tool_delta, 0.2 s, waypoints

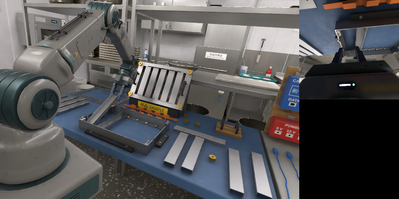R -150 297 841, -24 84 -48, 89 0 -45, 40. Base. Camera 1221, 3 32 95, 99 -11 0

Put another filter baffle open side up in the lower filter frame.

R506500512500514499498 B500500500
